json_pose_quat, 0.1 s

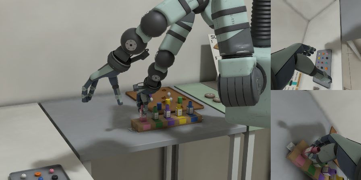R 485 -149 873, 0 1 -100, 70 -71 -1, 15, tips 12 25 104, 20 53 106, 5 53 105, -9 35 47. L 433 289 1053, 0 0 -100, -100 0 0, 81, tips 13 10 103, 18 -89 104, 3 -89 105, -11 -90 102. Base. Camera -109 1373 1444, 36 -89 -29, -92 -38 0
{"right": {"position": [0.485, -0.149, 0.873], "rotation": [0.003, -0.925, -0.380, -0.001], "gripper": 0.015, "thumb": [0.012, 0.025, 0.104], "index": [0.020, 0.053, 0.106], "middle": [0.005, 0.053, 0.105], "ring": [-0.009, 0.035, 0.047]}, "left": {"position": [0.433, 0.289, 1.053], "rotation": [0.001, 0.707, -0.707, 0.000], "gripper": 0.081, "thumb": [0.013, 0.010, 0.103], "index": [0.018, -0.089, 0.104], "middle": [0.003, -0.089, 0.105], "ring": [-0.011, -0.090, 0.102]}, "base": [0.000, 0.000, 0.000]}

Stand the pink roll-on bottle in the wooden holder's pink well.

{"right": {"position": [0.485, -0.149, 0.869], "gripper": 0.000, "thumb": [0.014, 0.040, 0.100], "index": [0.019, 0.045, 0.103], "middle": [0.005, 0.046, 0.102], "ring": [-0.009, 0.035, 0.048]}}
